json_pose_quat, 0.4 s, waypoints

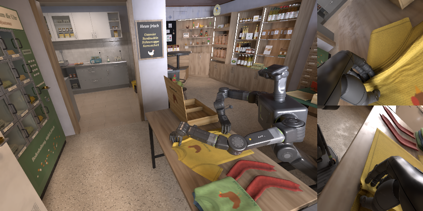R 345 -36 816, -1 0 -100, -43 90 0, 27, tips 15 22 125, 21 63 126, 4 64 125, -12 62 122, -28 63 109. L 706 174 816, 0 -1 -100, -55 84 -1, 27, tips 15 -24 124, 21 -66 126, 4 -65 125, -12 -60 122, -28 -90 109. Base. Camera 596 1067 1543, 24 -88 -42, -97 -24 -6
{"right": {"position": [0.345, -0.036, 0.816], "rotation": [0.002, 0.220, -0.976, -0.001], "gripper": 0.027, "thumb": [0.015, 0.022, 0.125], "index": [0.021, 0.063, 0.126], "middle": [0.004, 0.064, 0.125], "ring": [-0.012, 0.062, 0.122], "little": [-0.028, 0.063, 0.109]}, "left": {"position": [0.706, 0.174, 0.816], "rotation": [0.000, 0.286, -0.958, 0.004], "gripper": 0.027, "thumb": [0.015, -0.024, 0.124], "index": [0.021, -0.066, 0.126], "middle": [0.004, -0.065, 0.125], "ring": [-0.012, -0.060, 0.122], "little": [-0.028, -0.090, 0.109]}, "base": [0.000, 0.000, 0.000]}

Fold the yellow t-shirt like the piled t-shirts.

{"right": {"position": [0.342, -0.031, 0.813], "rotation": [0.004, 0.221, -0.975, -0.001], "gripper": 0.008, "thumb": [0.015, 0.033, 0.124], "index": [0.021, 0.053, 0.125], "middle": [0.004, 0.056, 0.125], "ring": [-0.012, 0.053, 0.122], "little": [-0.027, 0.055, 0.109]}, "left": {"position": [0.702, 0.180, 0.812], "rotation": [0.002, 0.286, -0.958, 0.001], "gripper": 0.014, "thumb": [0.015, -0.029, 0.124], "index": [0.021, -0.056, 0.125], "middle": [0.004, -0.059, 0.125], "ring": [-0.012, -0.051, 0.121], "little": [-0.027, -0.091, 0.109]}}
